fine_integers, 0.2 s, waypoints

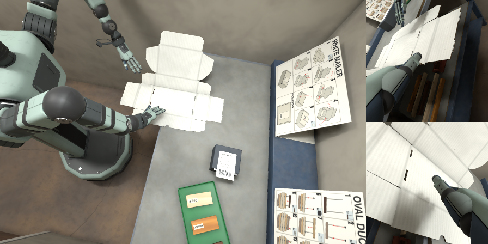R 478 -67 849, 1 0 -100, 63 78 1, 20, tips 47 87 63, 22 117 85, 4 122 93, -14 121 82. L 352 269 848, 1 2 -100, -67 74 1, 24, tips 47 -87 62, 22 -118 84, 4 -129 85, -15 -122 81. Base. Camera 583 -440 1744, 6 38 -92, 100 -3 5
47815,-6686,84890,10445,29523,97,1977,4676,8721,6268,2206,11745,8525,439,12169,9275,-1449,12127,8217,35158,26904,84811,-11215,29200,318,2355,4705,-8744,6211,2238,-11820,8441,399,-12896,8549,-1470,-12214,8140,0,0,0

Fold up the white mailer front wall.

45512,-9909,83829,10430,29045,2046,2207,4611,8748,6223,2224,11812,8339,388,12800,8597,-1466,12107,8235,35220,23195,87345,-10999,29808,2610,2299,4710,-8765,6218,2264,-11903,8260,317,-12947,8537,-1547,-12139,8160,46,35,7
